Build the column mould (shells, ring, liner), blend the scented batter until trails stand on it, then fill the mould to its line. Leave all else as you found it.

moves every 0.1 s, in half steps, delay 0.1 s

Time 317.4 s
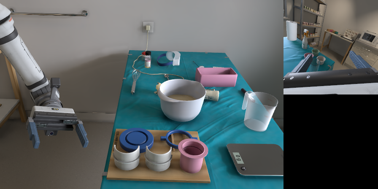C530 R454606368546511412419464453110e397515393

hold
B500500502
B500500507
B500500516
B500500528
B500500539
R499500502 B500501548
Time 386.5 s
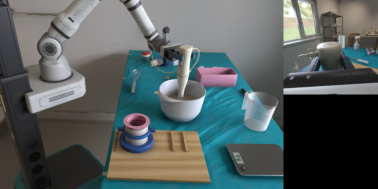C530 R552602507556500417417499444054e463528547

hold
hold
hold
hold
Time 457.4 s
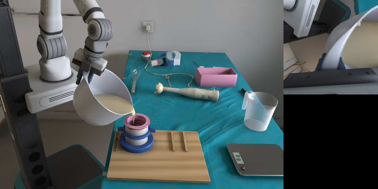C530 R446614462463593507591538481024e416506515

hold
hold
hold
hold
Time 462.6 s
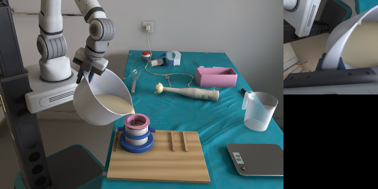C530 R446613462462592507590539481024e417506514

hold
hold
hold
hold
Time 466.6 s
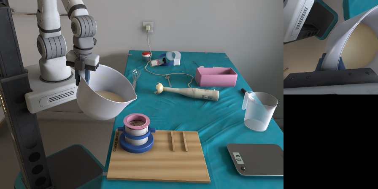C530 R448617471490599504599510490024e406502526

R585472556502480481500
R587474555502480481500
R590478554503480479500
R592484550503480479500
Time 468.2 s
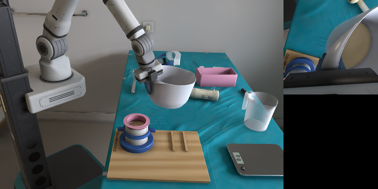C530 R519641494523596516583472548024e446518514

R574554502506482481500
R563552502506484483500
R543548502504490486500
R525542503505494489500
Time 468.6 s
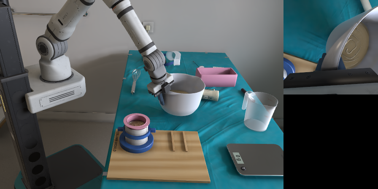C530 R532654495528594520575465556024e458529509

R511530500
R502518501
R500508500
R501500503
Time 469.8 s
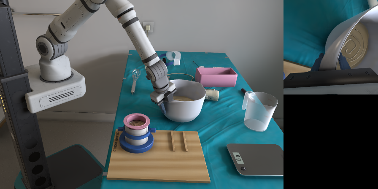C530 R534660495529593523574463556049e462534507

hold
hold
R496490498
R494478495
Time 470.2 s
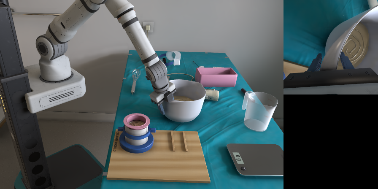C530 R533660495529593523574463556053e462534507

R487458490
R481442485
R478428481
R475424482499500502518
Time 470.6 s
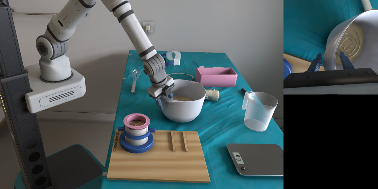C530 R530649492529593523574463556053e455527508

R477422483
R479420484500500500540
R482422486500500500540
R485428489500500500540
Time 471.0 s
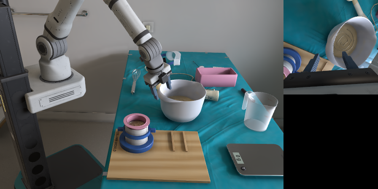C530 R525632489529593523574463556076e445519510

R493448492500500500534
R495468496
R499486497
hold
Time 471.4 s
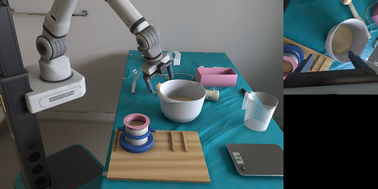C530 R524624487529593523574463556110e441516512

hold
R500500500
R499500502
R499500508500496500500
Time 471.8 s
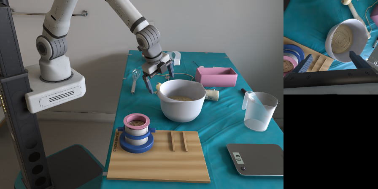C530 R524624488529593523574463556110e441516512

R502502516500488500500
R503504532499478497500
R503506547499468497497
R502506564500456496500
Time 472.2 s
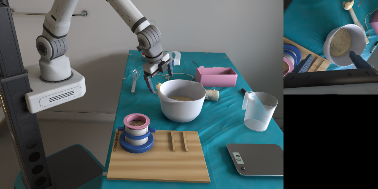C530 R524625494526593527564463567110e442516514

R502508578500446496500
R504512589498438495495
R502512597499432493495
R503512600501430494500
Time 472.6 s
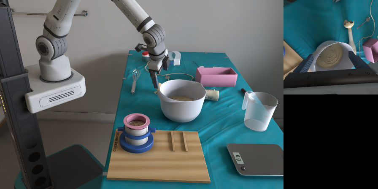C530 R525627512517592535528462588102e446517519

R502512597500430496500
R502512597498430495500
R502512597499430493496
R503512596501432494500
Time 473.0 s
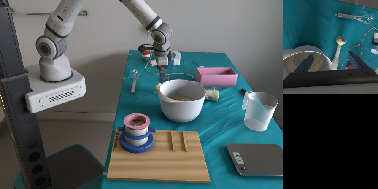C530 R525630533501592538479463590098e452519526

R504512594501432494500
R504512594499430493500
R501512595499430493495
R504512594501432494500
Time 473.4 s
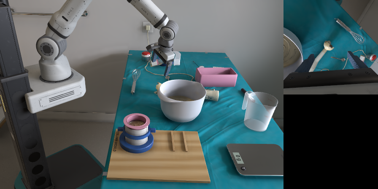C530 R526633553487593534436466569093e458523536

R504514594501432494500
R504516594501432494500
R505518596503432493495
R505520596506432492500
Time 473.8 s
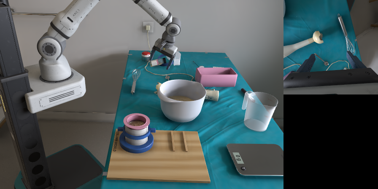C530 R526636573476594525409469529088e464529548

R507522597506432492500
R507522597507432490500
R509524598509432491496
R507524597510432492500
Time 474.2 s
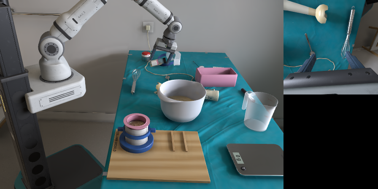C530 R527641594472595516405475479084e468536561

R509526598510432492497
R508526600510432492500
R510526601510432492500
R510524599510432492500
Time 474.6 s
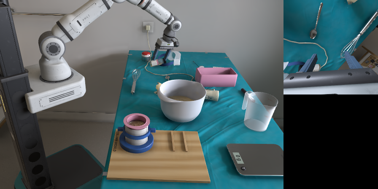C530 R529646615471595508426483434081e471547575

R510524599509432491495
R510526599509432491500
R510526599510432492500
R510524594510436492500
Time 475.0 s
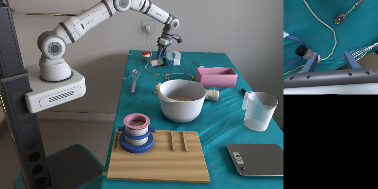C530 R531652636475597501467492406076e473561588

R508522585508442493497
R507518571507452494500
R508514556507462494500
R505510537506474496500
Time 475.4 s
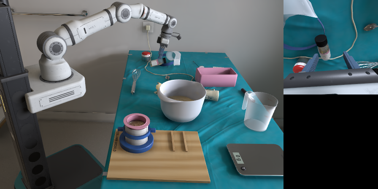C530 R532656652480598497503498400073e472576598

R501506522503486497500
R500502509501494498500
hold
R500498500
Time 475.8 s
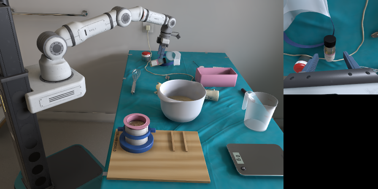C530 R532657655481598497510499401073e472580599

R500500500
R500502500500500500496
R495508502501504498500
R488518501503510497493
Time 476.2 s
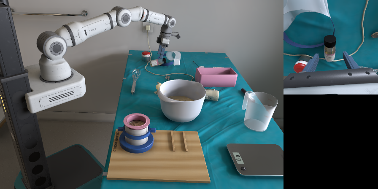C530 R532657655482598497509499400069e472579599

R479534502504514495500
R478548501504514495500
R481554503502510496500
R488552501
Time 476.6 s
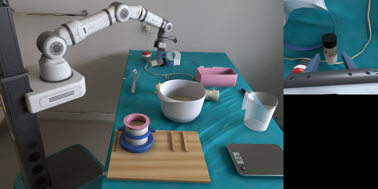C530 R528666655484599501500501400064e470574599

R494544499
R495532498
R496516498
hold
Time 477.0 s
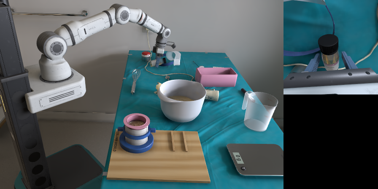C530 R527674655484599501499501400064e471577600

hold
R500498500500500500475
hold
hold
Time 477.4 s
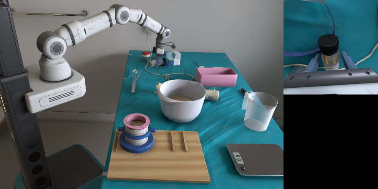C530 R527673655484599501499501400053e471577600

R500500500
hold
hold
hold
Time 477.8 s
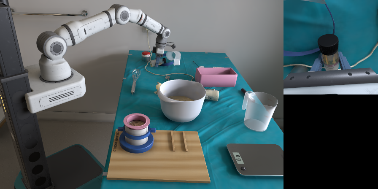C530 R527673655484599501499501400042e471577600

hold
R500488500
R500472500
R499444502501500498500
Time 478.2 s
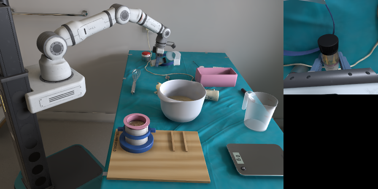C530 R527671655484599501499501400042e470575600

R497424507502500495500
R494412524502498486500
R489410539502496477500
R485410553502494470500
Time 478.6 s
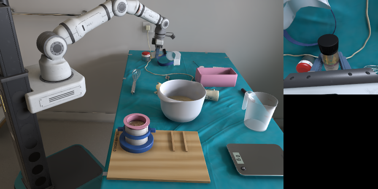C530 R526654660494600503501503400042e464562600

R485412559505494465500
R485412563506492463500
R483412562505492460500
R485418559505492459500
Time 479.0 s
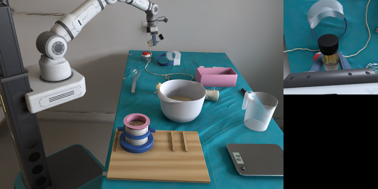C530 R522636673520598506507505400042e452548602

R487428549506492452500
R491458525506492448500
R493490501507492446500
R496520479507492455500
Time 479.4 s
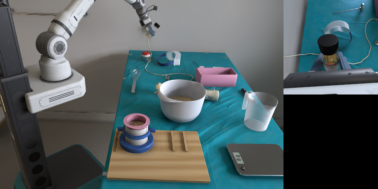C530 R520627678556581514516506401042e440538602

R500538465505492465500
R504548458503494469500
R504552456505494469500
R503554455504494471500
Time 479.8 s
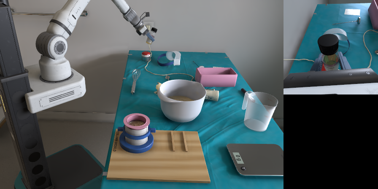C530 R520636670570569519521505402042e439535601

R503558449504494471500
R505566445504494467500
R504572447507494466500
R502574457507494470500
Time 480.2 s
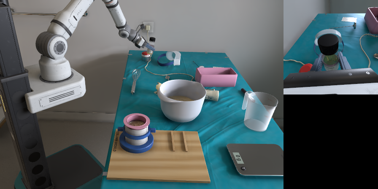C530 R521651658583551523525502403042e443542604

R501564470505494480500
R499546487
R500526496
hold
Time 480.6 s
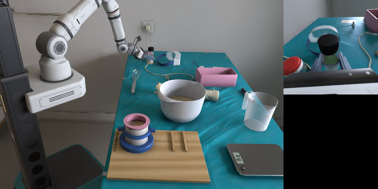C530 R521661654586543526528502404042e448551608

R500502500
hold
hold
R498506499
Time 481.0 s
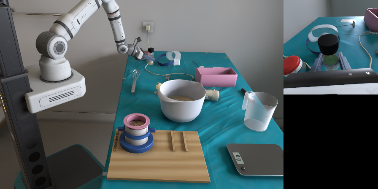C530 R521662654586543526528502404042e448551608

R498514499
R500520500501500498500
R500522500
R500520500
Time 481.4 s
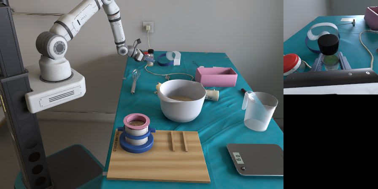C530 R521665654587543526528502404042e449554610

R500516500
R500510500
R498508499
hold
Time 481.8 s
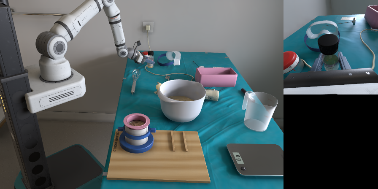C530 R521667654587542526528502404042e449556610

hold
R500508500499500502524
hold
hold
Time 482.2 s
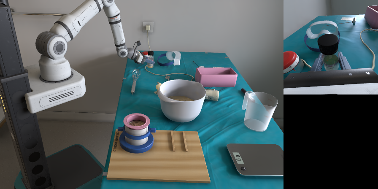C530 R521668654587542526528502404051e449557611

hold
hold
hold
R495496498
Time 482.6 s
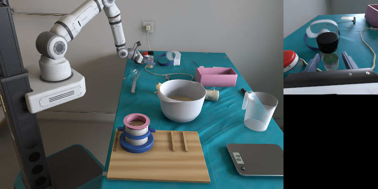C530 R521668654587542526528502404066e449557611

R483490494
R467480492
R451468487
R444452484500500500508
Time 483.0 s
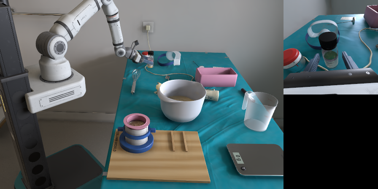C530 R515665653587543526528502404066e446552610

R443440485
R451428487500500500525
R459416488
R466410489500502500524
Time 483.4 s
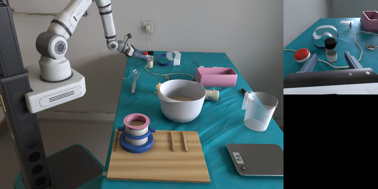C530 R504650650587542526528502404090e436538605

R467412490
R473428492500500500511
R483450494
R492472499
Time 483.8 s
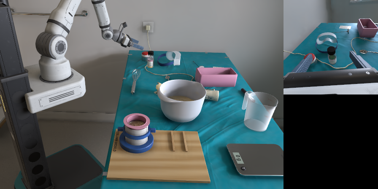C530 R499635648587543526528502404110e428526597

hold
R500498500
hold
hold
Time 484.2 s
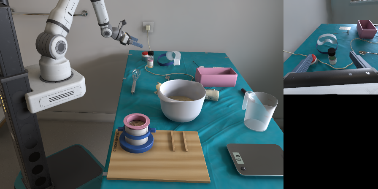C530 R498633648587543526528502404110e427525596

hold
hold
hold
hold
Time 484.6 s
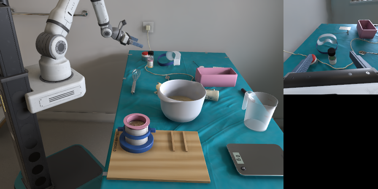C530 R498633648587543526528502404110e427525596

hold
hold
hold
hold
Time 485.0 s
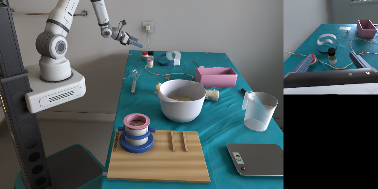C530 R498633648587543526528502404110e427525596

hold
hold
hold
hold
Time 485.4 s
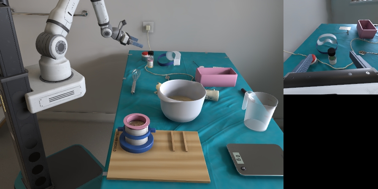C530 R498633648587543526528502404110e427525596

done
